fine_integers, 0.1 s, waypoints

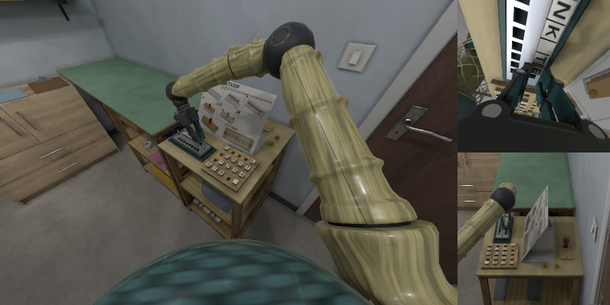R 742 97 62, -28 -31 -91, 74 -67 0, 21. Head -5 46. Camera 131 -7 564, 70 -6 -71, -8 -100 0
74159,9708,6191,26591,11730,-5846,2105,-832,7946

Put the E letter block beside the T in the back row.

74194,9693,5438,26577,11785,-5896,1137,-768,7946
